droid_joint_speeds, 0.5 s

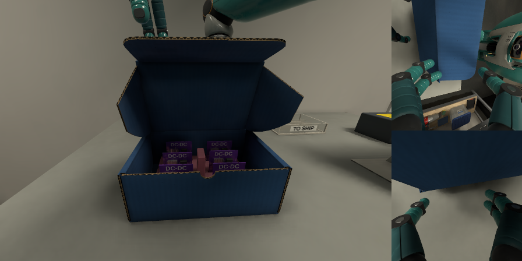R joints 100 19 -78 34 103 -99 -51, 556 -49 960, -25 1 -97, 5 100 -1, 106, tips 0 -62 145, 12 60 147, -12 61 146. L joints 106 42 -70 72 123 -106 64, 445 63 1110, -38 -14 -91, -92 -5 39, 77, tips 0 51 145, 12 -50 147, -12 -37 144. Torso joints 478. Base. Head 0 22. Camera 200 1 1069, 93 0 -37, 0 -100 0

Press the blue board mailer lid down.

[0.01, 0.01, 0.00, 0.02, 0.00, 0.00, 0.01, 0.16, 0.000, 0.000, 0.000, 0.000, 0.000, 0.000, 0.000, 0.000, 0.000, -0.01, -0.06, -0.01, -0.05, -0.03, 0.03, 0.00, 0.30, 0.000, 0.000, 0.000, 0.000, 0.000, 0.000, 0.000, -0.022, -0.002, -0.002, 0.000, 0.001, 0.001, 0.00, 0.00]
